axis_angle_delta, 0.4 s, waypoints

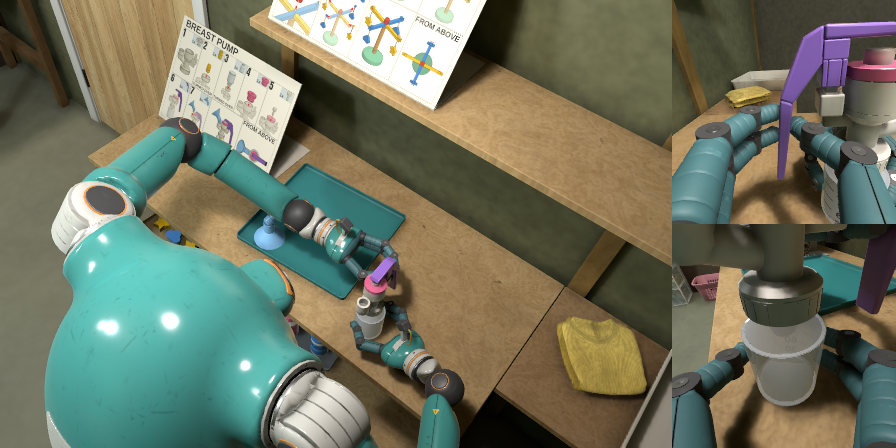R 362 -108 44, 28 91 -31, 96 -29 0, 55, tips 0 -36 145, 12 36 147, -12 37 146. L 436 -94 129, 7 -100 -2, -99 -7 -11, 4, tips 0 12 145, 12 -10 146, -12 -10 146. Base. Camera -212 -392 1176, 51 35 -79, 62 -78 6

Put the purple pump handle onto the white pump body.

right position: 0.0 0.0 0.0; gripper: 4.0; thumb: 0.0 2.7 -0.8; index: 0.0 -2.1 -0.5; middle: 0.0 -2.4 -0.6
left position: -0.1 0.0 -0.5; rotation: -0.64 0.76 -0.08 0.3; gripper: 0.0; thumb: 0.0 -0.5 -0.3; index: 0.0 0.5 -0.2; middle: 0.0 0.5 -0.2
base: 0.0 0.0 0.0
